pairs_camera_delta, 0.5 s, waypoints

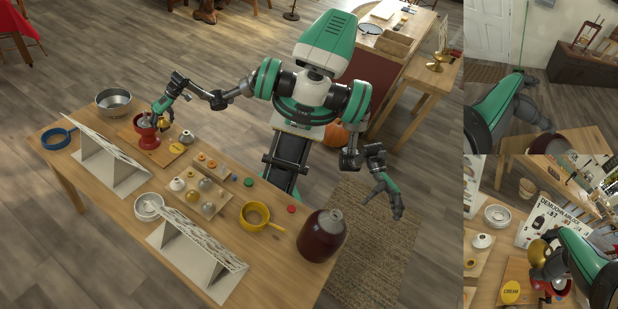R -315 -142 1307, -9 68 73, -80 39 -46, 61, tips 15 9 124, 23 86 125, 7 84 125, -10 41 62, -22 40 56. L 536 199 1020, -44 90 -5, -88 -41 26, 96, tips 15 12 123, 21 -106 124, 4 -106 125, -13 -107 122, -28 -104 102. Base. Camera 1182, 9 -66 -74

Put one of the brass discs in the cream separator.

R: position x=-84 y=-82 z=+52 rotation rx=-2.0 ry=+17.6 rz=+19.7 grip=-14 thumb thumb_x=+1 thumb_y=+4 thumb_z=+0 index index_x=+0 index_y=-3 index_z=+0 middle middle_x=+0 middle_y=+0 middle_z=+0 ring ring_x=+0 ring_y=+0 ring_z=+0 little little_x=+1 little_y=+0 little_z=+0 | L: position x=+0 y=+0 z=+0 | base forward=+0 left=+0 turn_left=+0.0
